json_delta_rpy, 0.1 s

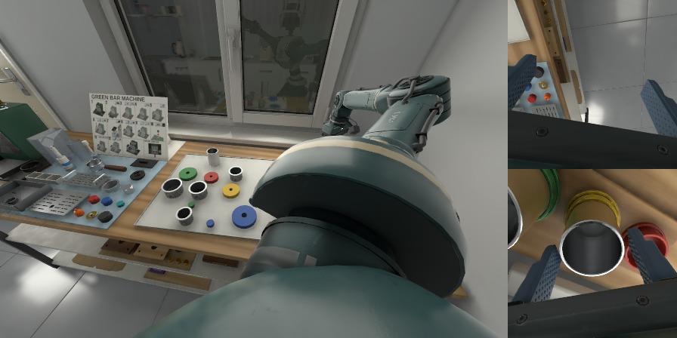R 100 -779 108, 0 -1 -100, 48 88 0, 71. L 480 31 352, 0 0 -100, 0 100 0, 110. Base. Head -60 40. Camera 72 -74 518, 38 -66 -64, -87 -50 0

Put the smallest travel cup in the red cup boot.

{"right": {"position": {"x": 0.7, "y": 0.5, "z": 23.9}, "grip": 0.61}}
